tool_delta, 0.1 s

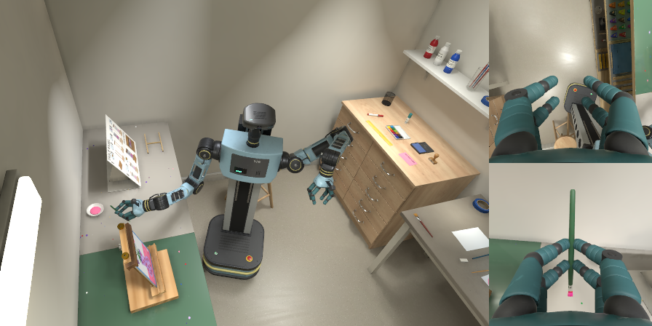R -466 1392 979, -94 32 -12, -20 -22 95, 1, tips 19 -7 131, 19 10 131, -19 9 130, -19 -8 130. L 478 1134 944, -4 95 -31, -98 -9 -15, 36, tips 19 26 131, 19 -26 131, -19 -26 131, -19 26 131. Base. Camera 1589, 8 70 71, 99 -12 0

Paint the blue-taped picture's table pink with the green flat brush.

R503451444516513480499t500525485i499462471m499462471r499537470 L500500500500500500501t500500500i500499500m500500500r500500500 B500500500
